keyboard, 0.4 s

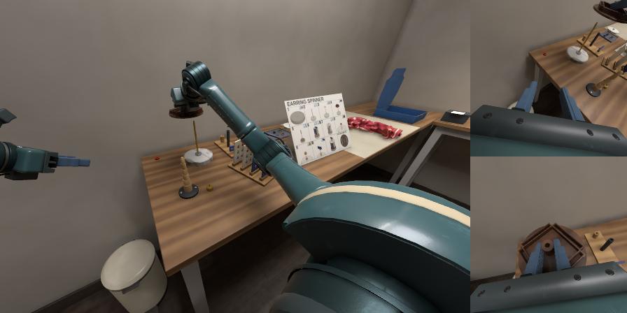R -189 157 632, -41 57 71, 86 -1 51, 21. L -438 240 378, 22 57 79, 96 0 -26, 45. Base. Head -45 31. Camera 1280, 0 51 86, 100 0 0

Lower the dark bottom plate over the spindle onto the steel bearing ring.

R> a64 f22 w23 q1 x21
